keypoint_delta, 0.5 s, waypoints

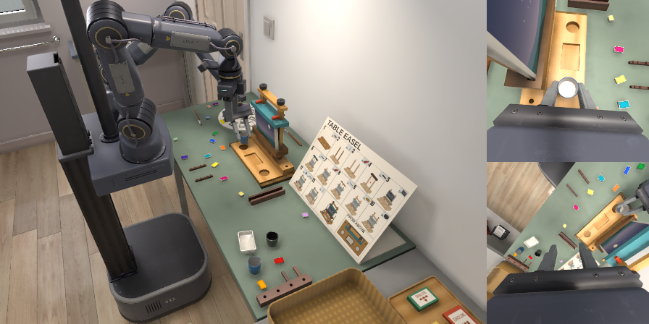R -56 578 989, -1 100 0, 28 0 96, 43. L -28 834 1243, 25 82 -51, -91 1 -42, 38. Base. Camera 911, -2 62 79, 100 4 0

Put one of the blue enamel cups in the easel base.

R499500500502500500502500500 L500514500505500502495500498 B500500500
